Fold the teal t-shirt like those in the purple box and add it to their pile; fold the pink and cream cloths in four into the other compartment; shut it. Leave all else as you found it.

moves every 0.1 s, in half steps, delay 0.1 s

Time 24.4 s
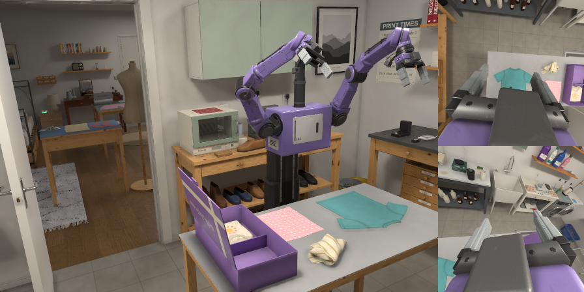C515 R587512555509531405423442474094e527542650 L704541607516587453406500467094e678535703

R554436494413458552500
R581466506415450555500e450558465
R595484521412448559500e451570458
R592500536408450565500e454576459
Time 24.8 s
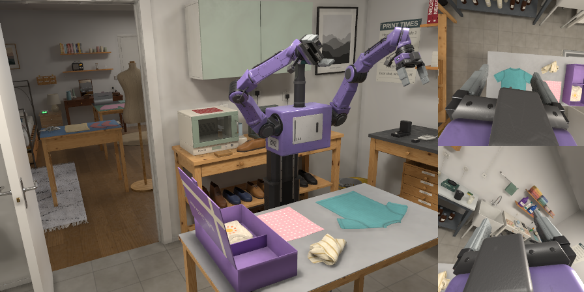C515 R597501554531487406452412497094e519549647 L704541607516587453406500467094e678535703

R581514545404456573500e456576465
R571538552398462580500
R566564560396464586500
R560600567395466588500
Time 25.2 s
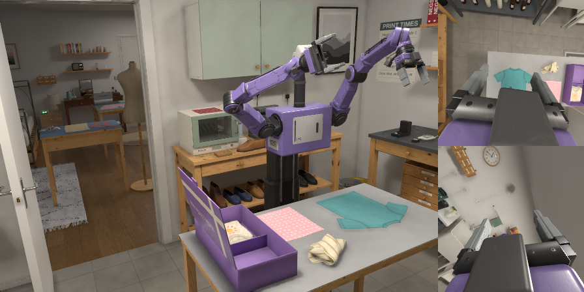C515 R608503560557464426483407532094e512561642 L704541607516587453406500467094e678535703

R554632577394466591500
R545668583395464595500e459578492
R531696585396462596500e460576498
R515724583400460599500e462572504
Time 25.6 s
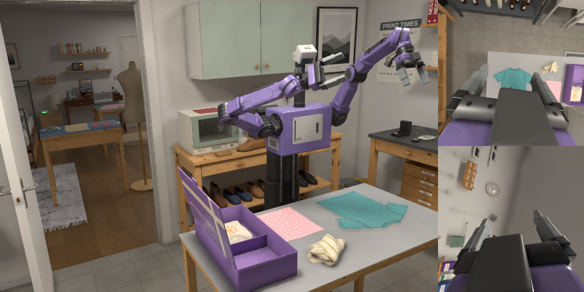C515 R616523572586469460514439578094e506573641 L704541606516587453406500467094e678535703

R492746576404460599500e461572511
R468760567409458600500e463564516
R442768556415456599500e464558523
R418766547422454600500e466552526
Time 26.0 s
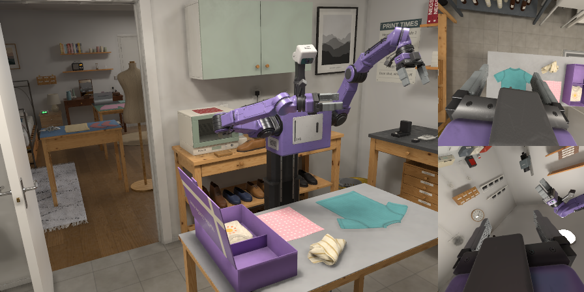C515 R616561584599507486514494599094e499584643 L704541607516587453406500467094e678535703

R394760538428452600500e468550527
R372744528435452599500e469546529
R355726518443454598500e473542532
R344702513450456594500
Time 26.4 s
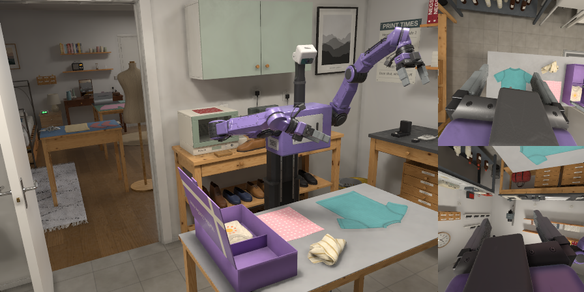C515 R600601591583555498482532593094e494592649 L704541607516587453406500467094e678535703

R337676507459458590500
R333648504466460587500
R336624501473462582500
R342600500477466576500
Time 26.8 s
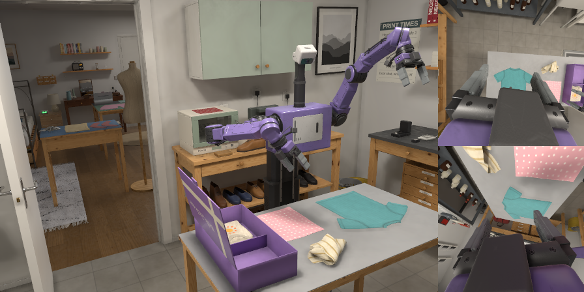C515 R572630593544590496442531575094e491597654 L704541607516587453406500467094e678535703

R356578501483470569500
R369558501486474563500e486510524
R386542500491478554500e489504520 Le500498500
R404528501493482544500
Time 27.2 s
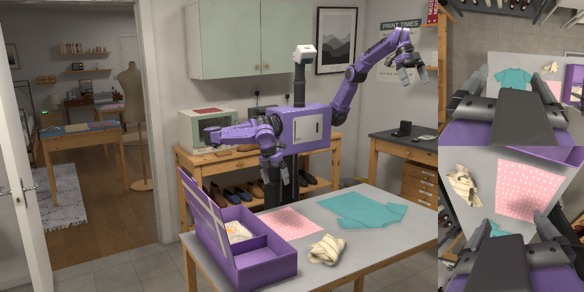C515 R553641593515599493425516564094e488599659 L704541606516587453406500467094e678535703

R426520500496486535500
R445512500496490526500
R467508499498494516500
R483504501
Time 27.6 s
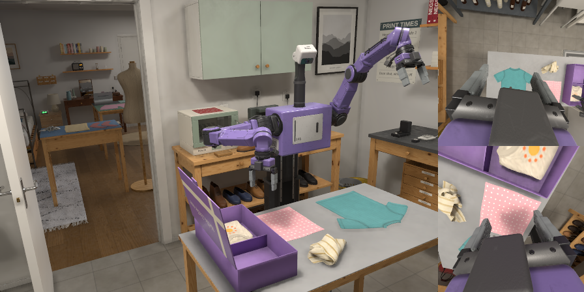C515 R541644593497600492418502557094e487600661 L704541607516587453406500467094e678535703

hold
hold
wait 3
R503498501
R503498503
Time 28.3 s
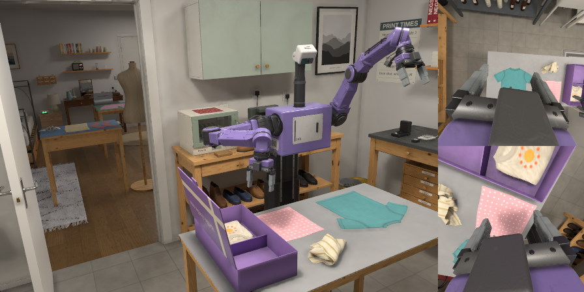C515 R539644594494599492418500557094e487600661 L704541607516587453406500467094e678535703

hold
R503498503
hold
hold
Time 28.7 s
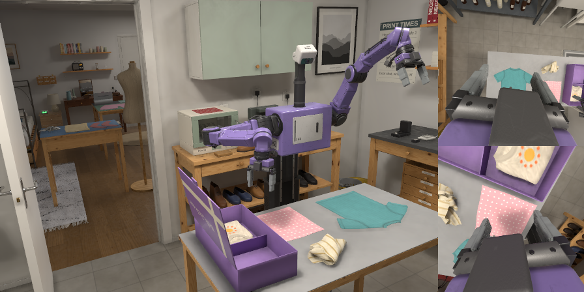C515 R540644594494599492418500557094e487600661 L704541607516587453406500467094e678535703

hold
L482532523507500501500
L464564547513502505500
L447590567518502507500
L440598577521502508500
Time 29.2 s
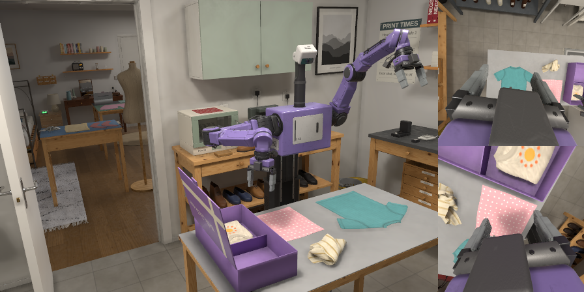C515 R540644594494600492418500557094e487600661 L701546610515589457406500467094e675531711

L439602580521502508500e511474585
L441606579523502507500e559488579
L440604577523504507500e591500571
L442602576523504507500e591508558
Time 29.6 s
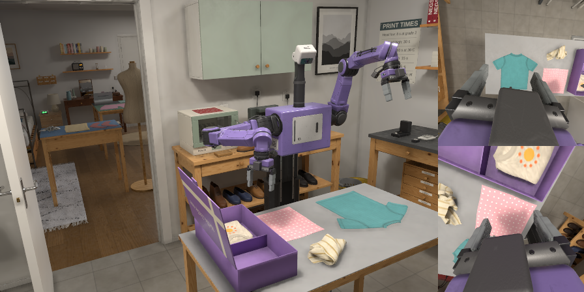C515 R540644594495600492418500557094e487600661 L691565624511594469405500468094e680527724

L440600577521504508500e579512546
L438600578521504508500e566514534
L436600577523504507500e556514528
L437600576523502507500e558520518
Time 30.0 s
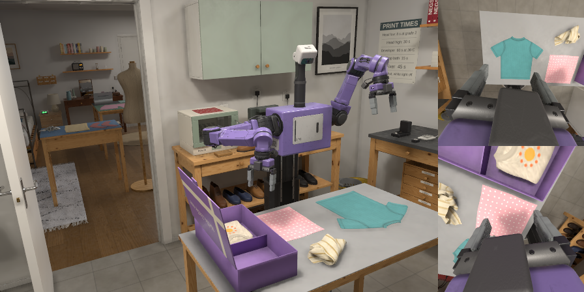C515 R540644594495599492418500557094e487600661 L683579635507597478405500470094e691529730

L440602577523502507500e567528508
L442602576523502507500e575538497
L443600578523502507500e579544487
L440600577522502510500e578550478
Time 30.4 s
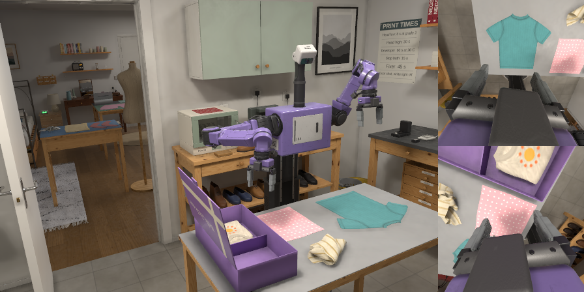C515 R540644594495600492418500557094e487600661 L672597648504600491404501471094e702534730

L440598577522502510500e572554470
L440600577522504510500e552544470
L440598577521504508500e531530471
L443594573521504508500e514518472
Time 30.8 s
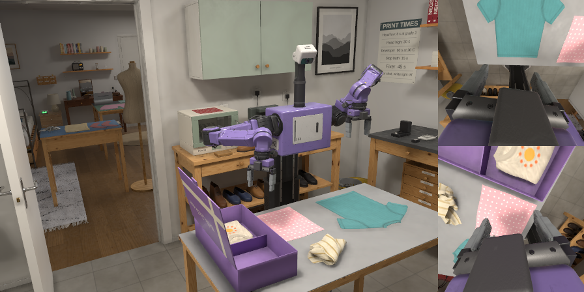C515 R540644594495600492418500557094e487600661 L664611659500600502404500473094e711541726

L456568554516502506500
hold
L490514513
hold
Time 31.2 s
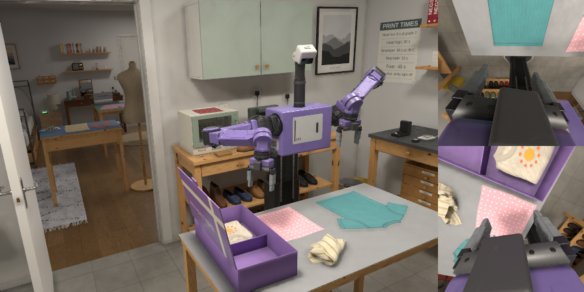C515 R540644594495600492418500557094e487600661 L658621667497599510404500474094e712542723

hold
hold
hold
hold
L503500501
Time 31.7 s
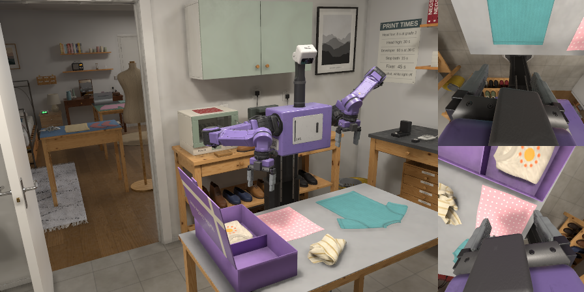C515 R540644594495599492418500557094e487600661 L658621668497599510404500474094e712542723

L503498501
hold
L503498501
hold
hold
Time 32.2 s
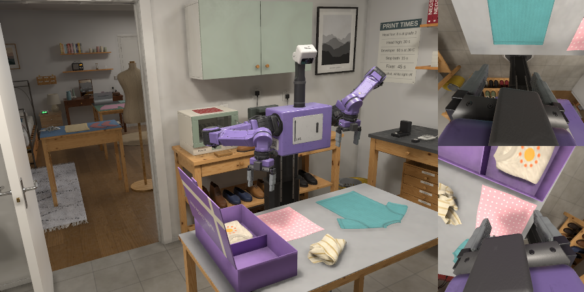C515 R540644594495599492418500557094e487600661 L658621668497599510404500474094e712542724

R543506503500492500497 L486520493499498498497
R588510505502486499494 L469540485497496499494
R623516507503480501500 L458558479497494497500
R634522506504478500497 L454564475496494500497e470500437
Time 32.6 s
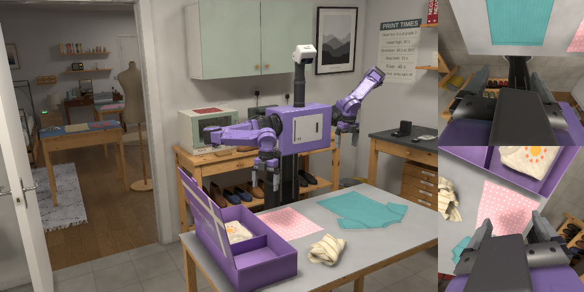C515 R550645594495600492415500552088e490597654 L655626666498600509404500472088e709541719

R635524508504476498500 L455566476496494500500e467502436
R631526510504476498496 L454564479496494500496e467506436
R628526511503476497500 L454564481495494498500e462506438
R624528508505476496497 L456562480495494498497
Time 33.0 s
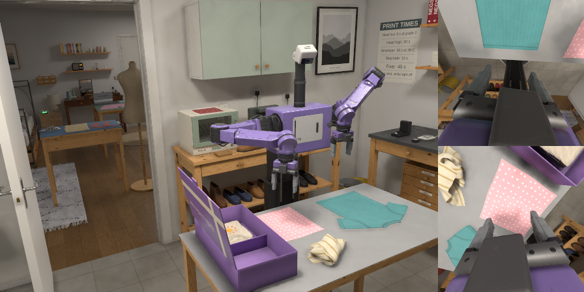C515 R571649595496600493409499541081e500592641 L648636663498600507405501469081e703542709

R620530508505476496500e581486431 L458564479496494500500
R614530506504476498497e583496435 L459564481496494500497
R610532506504476498500e583502441 L461564480496492500500
R605532504503478497496 L461562482496494500496
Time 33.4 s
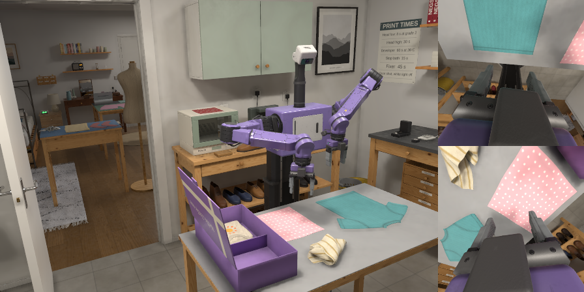C515 R591654595497600496404499527071e513590630 L640647659499600505406501465071e696543700

R600534504503478497500 L464562483496494500500
R595536502503480497496 L465560485496496500496
R590538501502482499500 L466560487496496500500
R588542500502484499495 L466560489497496499495e454524455
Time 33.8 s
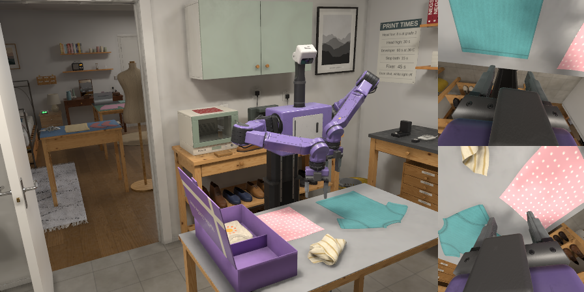C515 R604659595499600497402499518067e526590622 L635656657499600503407501463067e688546692

R584544502502484499500 L468560488497496499500e455526457
R581546501502482499496 L470560487497496499496e455528459
R579548500502482499500 L470558487497496499500e454528461
R574552500502482499496 L471558489497496499496
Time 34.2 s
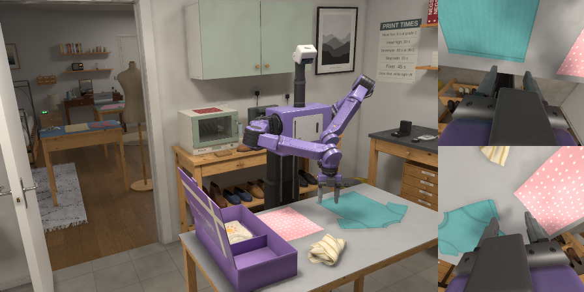C515 R618667595499600498400499507054e539593618 L630667655500600502408501460054e680550685

R572554499501484497500e570538491 L471558489497494499500e464518474
R567554499501484497496 L474558490497496499496e453532468
R563556498502484499500 L474558490497496499500
R556554497502484499500 L474556492498496501500
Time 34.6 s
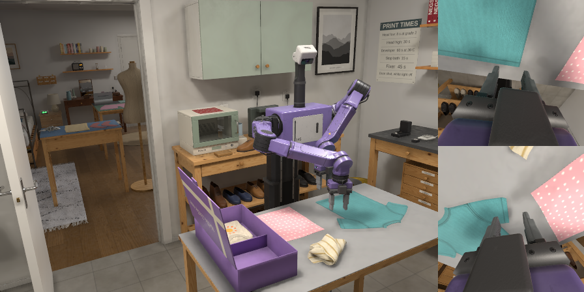C515 R629676595499600500400499498050e550599616 L625676654501600501409501458050e672555680

R540542497502488499500 L482540495
L492522497498498501500
hold
L498502501
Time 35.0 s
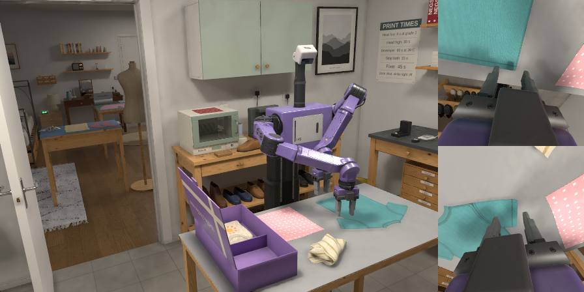C515 R633680594499600500400499494050e556602616 L624680653500600500410500457050e668558678

hold
hold
R499520498500504500493 L500520500500500500492e503518488
R501540497500508500487e503524503 L499540503500500500484e505536478
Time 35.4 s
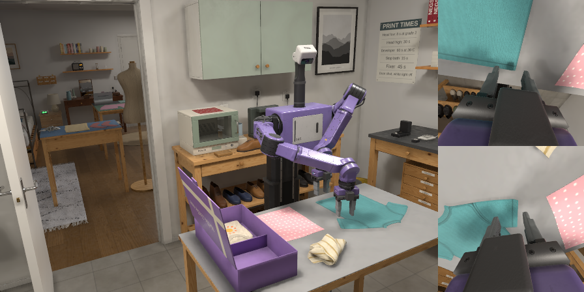C515 R633680594499600500400499495049e556602616 L624680653500600500410500457042e668559678

R501554497499510498500 L500556504e509550472
R501556497499512498493 L499556503500500500492e512554473
R498548496499512498500 L499548503e512548477
R499538498500512500500 L499540503499500503500e512538484
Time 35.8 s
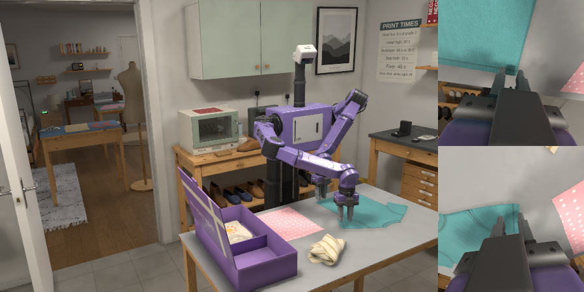C515 R633690593500600500400500502030e557607617 L623690653501600500410501457026e670567673

R500528500 L499530503e512530488
R500522500 L501522502e511526491
R500516500 L500516500e512524492
R500512500 L500512500e515522494
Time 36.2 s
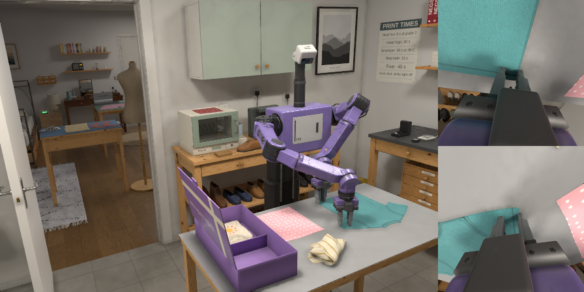C515 R633693593500600500400500504030e558609617 L623693654499600500410500457026e672571671

R500508500 L499510498e517520495
R500508500 L500508500e515520495
hold
L500508500500500500500
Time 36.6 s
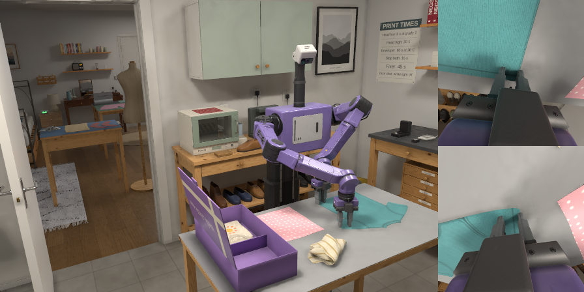C515 R633693593500600500400500504030e558609617 L623693654500600500410500457026e674574671

R500508500
hold
hold
R503508501500500500495 L502508499500500500496
R504510500500500500490 L503508501501500502492
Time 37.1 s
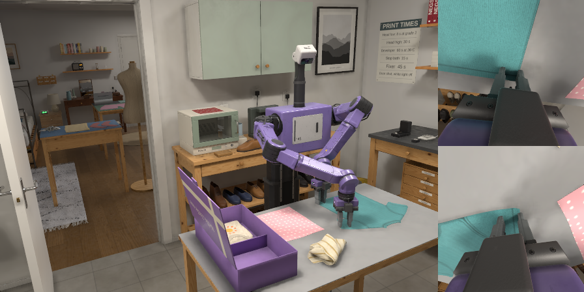C515 R633693594500600499400500504020e558609617 L623693654500600500410500457019e674574671

R506510499 L504508500
R506510499500500500496 L504508500501500502497
R508510499 L505508502
R508510499502500499496 L505508502500500500496
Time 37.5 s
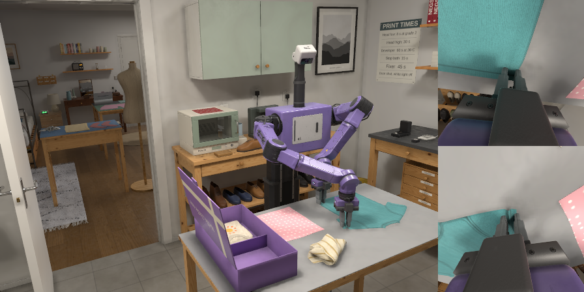C515 R634693593500600499400500504017e559609617 L624693654500600500410500457016e675574671

R509510500 L505508502
R509510500502500499493 L505508502500500500494
R509510500500500500493 L508508503500500500494
R509510500 L508508503
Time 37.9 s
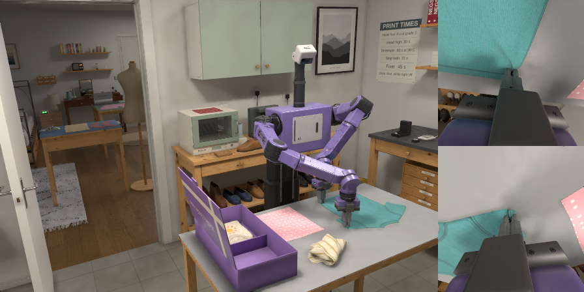C515 R635693593500600500400500504005e560609618 L624693654500600500410500457003e675573671

L508508503
hold
R504510500502500499490
hold
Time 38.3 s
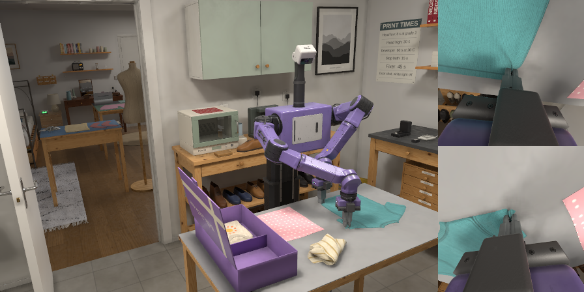C515 R635693593500600499400500504004e561609618 L625693655500600499410500457003e675573671

hold
R502510499
R502510499500500500500
hold
R502508499
R504498500500498500500 L504504500
R508486503500496500500 L507500501501500502500
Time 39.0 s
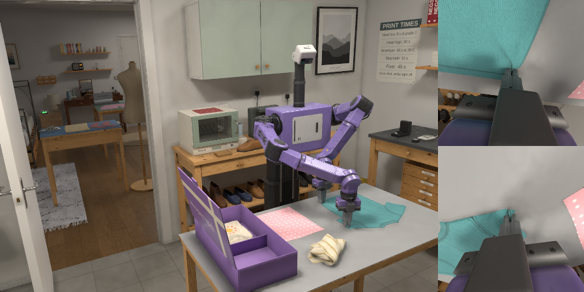C515 R636693593500600499400500504004e561609618 L625693655500600500410500457003e675573671

R513472505500494500500 L508496503499500503500
R516460506498492501500 L508490503498500505500
R519452509497490503500 L509486505496500506500
R524450514497486503500e515480500 L507482506495500509495
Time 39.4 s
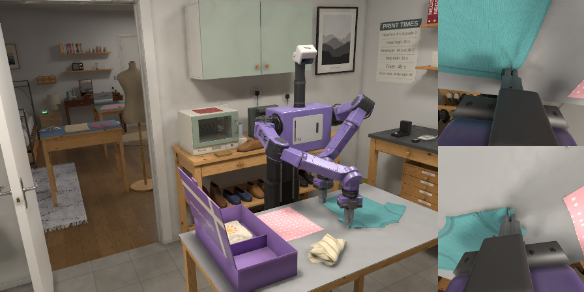C515 R638688594500600499400500500004e562606617 L626692655497600499410497457003e677571672

R529448516497482503500 L509482505494500511500
R535450520497478503500 L511482506493500514500
R542452521495476504500 L516482506491500515500e540484517
R548454525494472505500 L517484508492500517500e543484518
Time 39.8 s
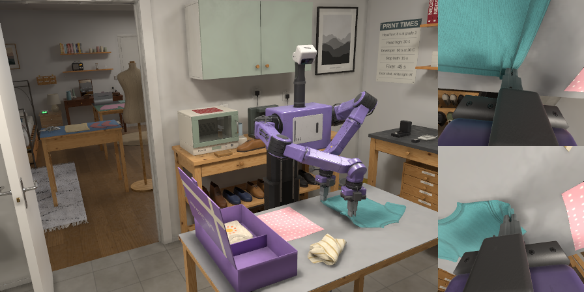C515 R644679597498600496401497488004e565603617 L628689656490599495410488457002e682568674

R554458528494468507500 L517484510491500519500e546484521
R559464530494466507500 L517486510490500522500e545484524
R562472531492462508500 L520488511488500523500e551488526
R567480532492462506500 L520490511488500523500
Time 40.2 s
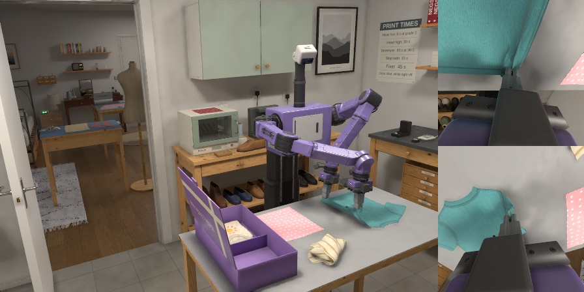C515 R652674601495600493404493473004e574600619 L631687657480597490412478458002e689566678

R568488535492460506500 L523492512489500525500
R568496535492460506500e568510529 L521494513489500525500e556512523
R567506534492460506500e567516532 L521498513489500525500e600544539
R565516533492462506500e566522534 L518502512489500525500e605558545
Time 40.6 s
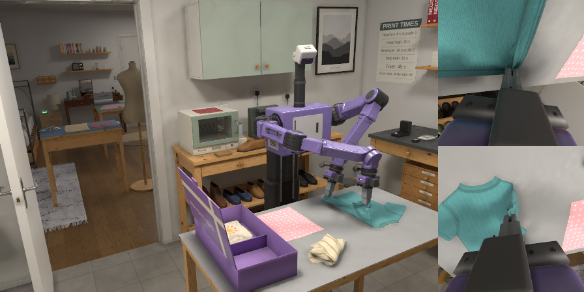C515 R664673607493599487414488451004e585601623 L635686659466593484417462460002e700567682

R559526530492464506500e563524538 L520506511488500523500e609570552
R557530529494466505500e559526539 L519508509489500520500e588562551
R551536526494470505500 L517510508490500517500e573556546
R543540523495474504500 L514512507491500515500e561552543
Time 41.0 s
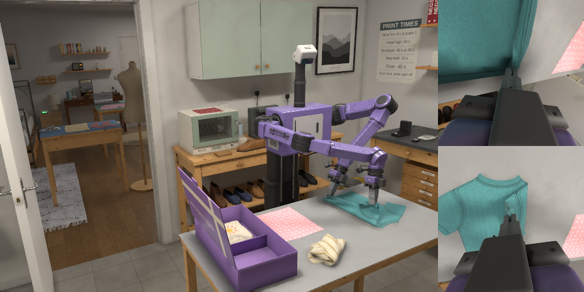C515 R673678611493598482425483437004e595605629 L638687660456587479421451462002e716577689

R537542519495478504500 L511512506493500514500
R531544517496480502500 L511514506494500511500
R527544512496484502500 L509514505495500509500
R522544510496488502500 L507514506495500509500
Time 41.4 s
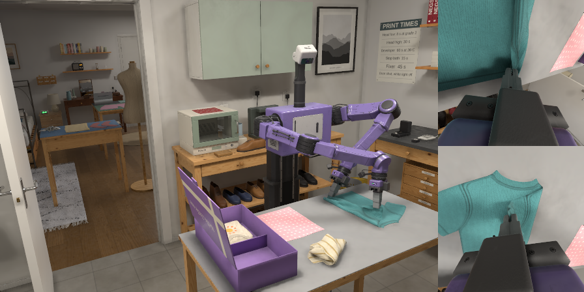C515 R678684613493598480431481430004e601609634 L639689661451584477424446464002e723584694

R517542508498490501500 L503512503
R511538506498492501500 L503512501
R506526504 L503508501499500503500
hold
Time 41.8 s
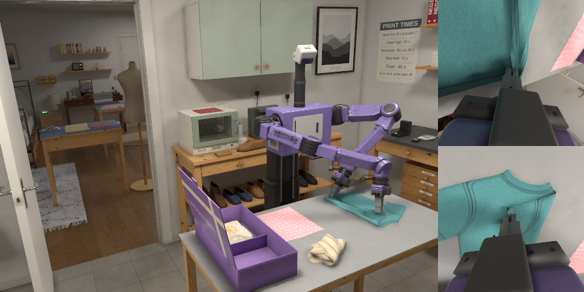C515 R680690614493597479435479427004e604612638 L640691661448582476426443465002e725588697

L500502500
R500502500
hold
hold
R500502500500500500510 L500498500500500500510
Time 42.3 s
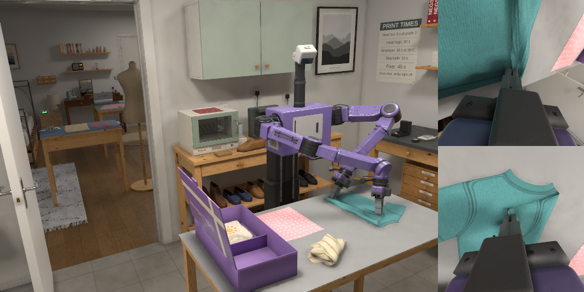C515 R680691614493597478435479427004e605613639 L640691661448582475426443465002e725588697

R500502500500500500512 L500496500500500500512
R503500501 L503494501
R503500503
R507500506 L506496504
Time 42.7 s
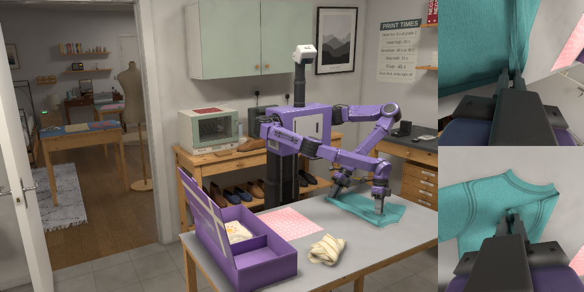C515 R681691614493597478435479427016e605613639 L640690662448582475426443465014e725588697

R510500509 L509496505501500497500
R516498512 L512498508
R521498517 L517498508502500495500
R522498521 L520500511502500495500
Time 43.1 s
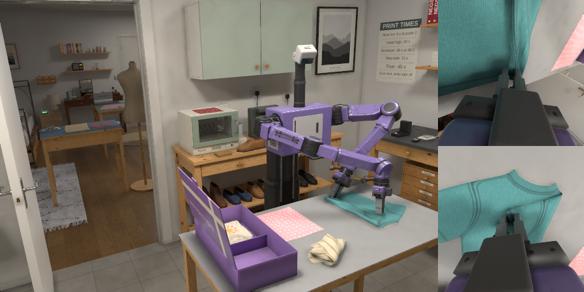C515 R683691616493597478435479427016e607613642 L642690662449583476425444464014e726586698

R521498523 L525498511502500495500
R517496523 L526500515503500497500
R512494521500500500508 L531498517502500495509
R505486515504504498500 L538488521505500491500e486446504
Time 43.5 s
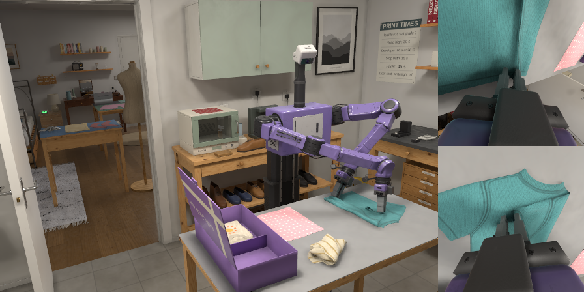C515 R686690619493597478435479427024e610613645 L647690665452584477424446464014e726583700

R498476514507508497515e487494482 L545476524507500486517
R492458512511510495500 L558460527510500483500
R486444513513510494508 L565446533512500482526
R484436514513512494500 L572440534511500480500
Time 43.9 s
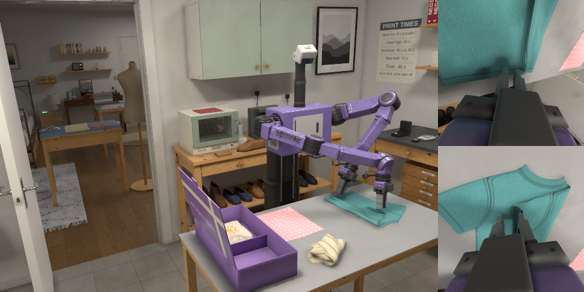C515 R685684622495599484431485429040e607611641 L656683669459589481419455462040e720567700

R481436517513512494504 L575440535511500480505
R478442519511514495500 L575448530511496480500
R474450520507514497504e466474463 L574456524512492482504
R470456522505516498500 L574462513512490482500e368420499
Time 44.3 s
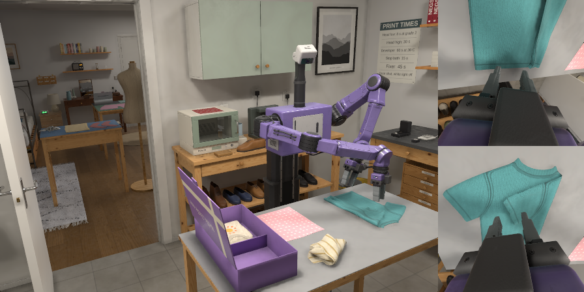C515 R682676624496599489426490433048e602605634 L666676673467593484416464459048e702545702

R467460524505516498504 L575466506512490482505e373440495
R462462528505516498500 L576468499512490482500e377456489
R457462532507516497505 L580470493512490482504e382472485
R453464536507516497500 L581472486510488483500e393486480
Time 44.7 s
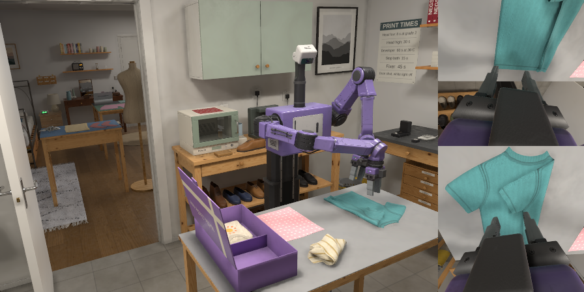C515 R677670629497600492420493440057e595601629 L678671673477597488416474452057e682537701

R449466538507516497504 L582472479510488483504e406500476
R445468540506516499500 L586474471510488483500e421510470
R443470543506516499504 L588478466512490482505e435520463
R437472545506516499500 L590482460512490482500e454526461
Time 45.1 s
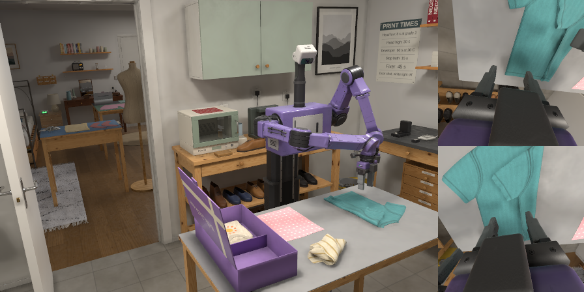C515 R668664635499600495415496447065e587597624 L691667669487599492417485446066e669538697

R432476550505516498505 L592484455512490482504e479528463
R429478551505516498500 L591488449512490482500e502528466
R429482551506516499500 L587492448511490484500e517528469
R447488539 L564496463508492488500e515522476
